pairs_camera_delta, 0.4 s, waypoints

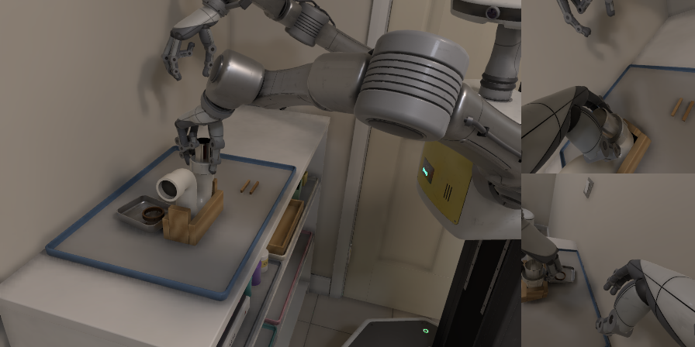R -161 -238 1006, -4 89 46, -91 15 -38, 53, tips 13 16 134, 26 86 136, 6 86 136, -11 43 72. L -123 -25 904, -4 89 45, 76 32 -57, 50, tips 13 -17 134, 26 -84 136, 7 -82 135, -11 -46 61. Camera 539, 4 -89 -46

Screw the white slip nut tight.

R: position x=+0 y=+0 z=+0 grip=+1 thumb thumb_x=+0 thumb_y=+0 thumb_z=+0 index index_x=+0 index_y=+0 index_z=+0 middle middle_x=+0 middle_y=+0 middle_z=+0 ring ring_x=+0 ring_y=+0 ring_z=-1 | L: position x=-1 y=+0 z=+1 rotation rx=-1.5 ry=+41.2 rz=+21.0 grip=-16 thumb thumb_x=+1 thumb_y=-22 thumb_z=-4 index index_x=-1 index_y=+12 index_z=-2 middle middle_x=+0 middle_y=+9 middle_z=-2 ring ring_x=+0 ring_y=+0 ring_z=+0
